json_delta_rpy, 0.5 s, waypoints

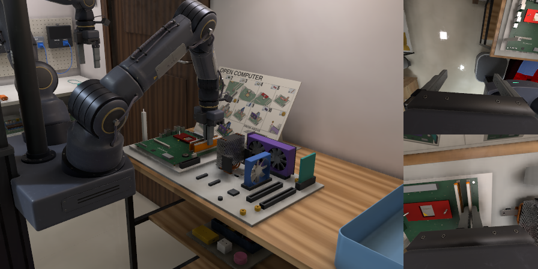R 530 -83 824, 0 0 -100, -2 -100 0, 6. L 314 348 1074, 0 0 -100, 0 -100 0, 110. Base. Camera -345 -1014 1315, 63 70 -34, 74 -67 0

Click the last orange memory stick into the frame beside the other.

{"right": {"position": {"x": 0.1, "y": 0.0, "z": 0.1}, "rotation": {"roll": 0.0, "pitch": 0.1, "yaw": 0.0}, "grip": 0.19}, "left": {"position": {"x": 0.3, "y": 0.1, "z": -0.6}}, "base": {"forward": -0.1, "left": 0.1, "turn_left": 0.0}}
